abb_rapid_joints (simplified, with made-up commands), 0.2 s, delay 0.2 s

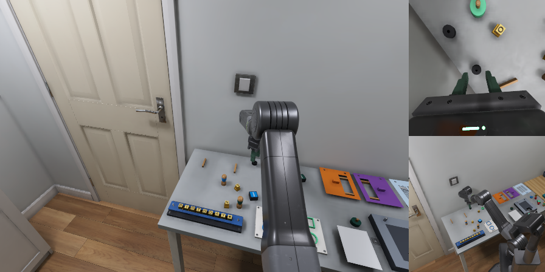R joints -43 66 44 0 70 -53, 617 425 852, 0 0 -100, -100 -9 0, 40. Torso joints 447. Base. Camera -105 65 1507, 58 58 -57, 71 -71 0
MoveAbsJ [-42.7,66.3,43.6,-0.2,70.0,-52.5], v10, fine, tool0;
g_MoveTo 40.4;
Set_torso [447.0];
Set_base [0.0,0.0,0.0];

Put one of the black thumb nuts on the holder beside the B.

MoveAbsJ [-42.6,68.2,43.7,-0.1,68.1,-59.0], v80, fine, tool0;
Set_base [-0.1,0.0,0.0];
